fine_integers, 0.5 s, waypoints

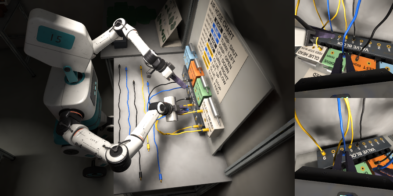R 648 -111 117, 71 30 -64, 0 91 42, 13. L 646 -7 215, 72 -27 -65, -4 91 -42, 13. Base. Camera 374 -655 1037, 6 58 -82, 100 -10 0
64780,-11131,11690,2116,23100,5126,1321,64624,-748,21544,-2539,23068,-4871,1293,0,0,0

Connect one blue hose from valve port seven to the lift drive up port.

65848,-10022,6887,2108,23097,5135,22,65826,-2747,19797,-2174,23065,-5048,16,0,6,1
